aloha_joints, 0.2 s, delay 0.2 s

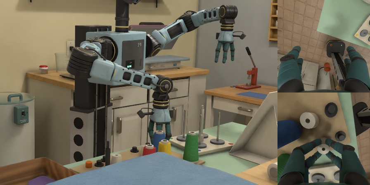R joints 87 70 -105 119 81 -76 -91, 399 -274 43, 0 0 -100, -79 62 0, 8, tips 19 -13 130, 19 12 130, -19 13 130, -19 -13 131. L joints 141 57 -123 98 117 -98 126, 449 299 316, 0 0 -100, 0 -100 0, 112, tips 19 66 131, 19 -66 131, -19 -66 131, -19 66 131. Torso joints 710. Base. Camera 1075 -1655 524, -48 86 -19, 87 49 3
[2.462, 0.994, -2.142, 1.718, 2.044, -1.715, 2.194, 1.00, 0.019, 0.066, 0.131, 0.019, -0.066, 0.131, -0.019, -0.066, 0.131, -0.019, 0.066, 0.131, 1.523, 1.214, -1.828, 2.081, 1.405, -1.320, -1.587, 0.07, 0.019, -0.013, 0.130, 0.019, 0.012, 0.130, -0.019, 0.013, 0.130, -0.019, -0.013, 0.131, 0.710, 0.000, 0.000, 0.000]

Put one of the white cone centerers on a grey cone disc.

[2.462, 0.995, -2.142, 1.719, 2.043, -1.715, 2.194, 1.00, 0.019, 0.066, 0.131, 0.019, -0.066, 0.131, -0.019, -0.066, 0.131, -0.019, 0.066, 0.131, 1.640, 1.250, -1.718, 2.131, 1.546, -1.493, -1.597, 0.00, 0.019, -0.012, 0.130, 0.019, 0.008, 0.129, -0.019, 0.010, 0.129, -0.019, -0.009, 0.129, 0.710, 0.000, 0.000, 0.000]
